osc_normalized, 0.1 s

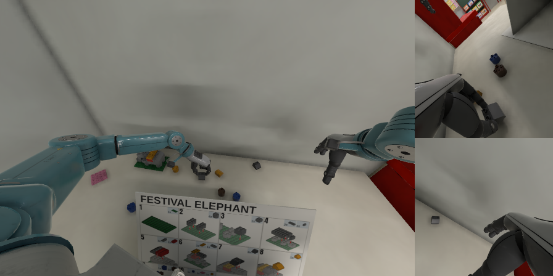R 526 -178 259, 0 0 -100, 100 0 0, 96, tips 15 -12 123, 21 106 124, 4 106 125. L 493 211 37, 0 0 -100, -35 94 0, 14, tips 15 -27 124, 15 -68 125, 7 -44 65. Base. Camera 148 34 586, 70 30 -65, 40 -92 0

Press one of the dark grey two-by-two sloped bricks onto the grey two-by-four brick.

[0.000, 0.000, 0.000, 0.000, 0.000, 0.000, -1.00, 0.000, 0.000, 0.000, 0.000, 0.000, 0.000, 0.000, 0.000, 0.000, 0.003, 0.059, 0.064, 0.001, -0.002, 0.149, 0.99, 0.000, 0.000, 0.000, 0.000, 0.000, 0.000, 0.000, 0.000, 0.000, 0.000, 0.000, 0.000]
